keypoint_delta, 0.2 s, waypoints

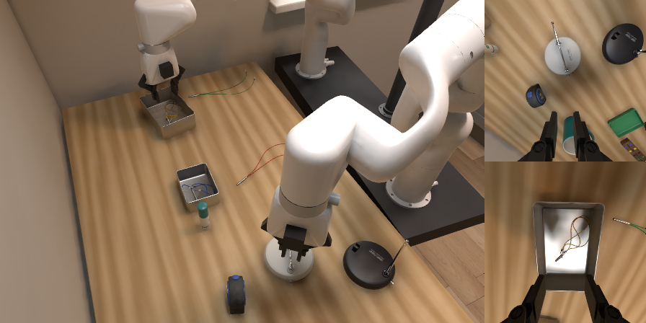R -242 686 916, -1 100 0, 82 1 57, 55. L 91 603 335, 0 100 0, 96 0 -29, 22. Camera 817, 0 74 67, 100 0 0

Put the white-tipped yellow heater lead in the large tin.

R516447495480501485524499515 L500500500
